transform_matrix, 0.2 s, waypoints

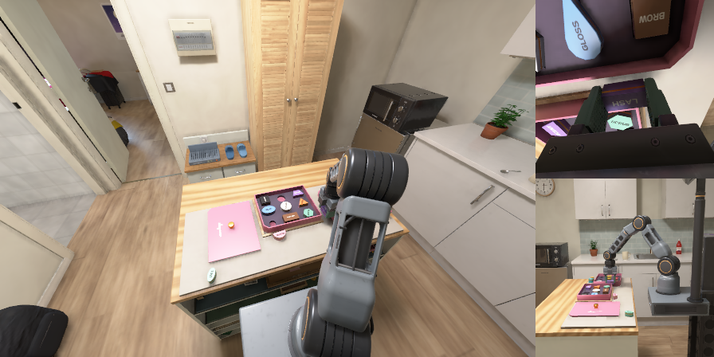R 442 -225 957, 0 0 -100, -100 -2 0, 49. Base. Camera 21 146 1581, 73 -18 -66, -24 -97 0
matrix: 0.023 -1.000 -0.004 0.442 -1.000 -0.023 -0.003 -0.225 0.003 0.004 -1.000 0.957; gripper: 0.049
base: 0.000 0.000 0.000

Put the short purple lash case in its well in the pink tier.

matrix: 0.097 -0.995 -0.002 0.448 -0.995 -0.097 0.006 -0.235 -0.006 0.001 -1.000 0.975; gripper: 0.039
